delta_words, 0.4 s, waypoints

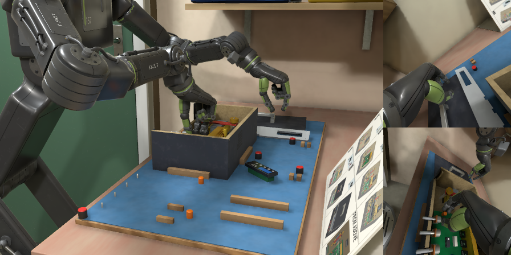R 6 324 1046, 1 100 2, 67 -2 75, 17, tips 15 31 124, 24 62 126, 7 62 125, -10 40 64, -21 39 58. L 248 302 1196, 17 98 -6, -93 18 33, 8, tips 15 -31 124, 16 -64 125, 6 -44 74, -10 -40 66, -21 -39 60. Base. Camera 390, 0 29 96, 100 1 0

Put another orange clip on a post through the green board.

R up 6 open 6t500497501i500503500m500503500r500500502l500500501 L right 0 close 1t500500500i500501500m500500500r500500500l500500500 B500500500
